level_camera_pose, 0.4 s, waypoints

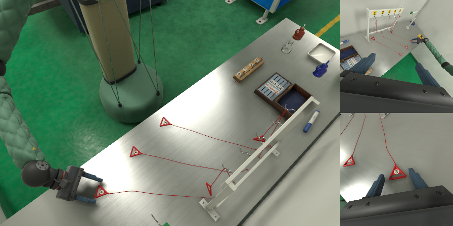R -251 898 181, 77 62 -13, -17 1 -99, 66. L 311 390 767, -30 63 -71, -95 -27 16, 110. Camera 1767, 2 87 50, 100 -3 0
R437724295577562487483501401066 L578598442470563429405473516110

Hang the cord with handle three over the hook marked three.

R437726295577562487483500401063 L578598442470563428405473516110
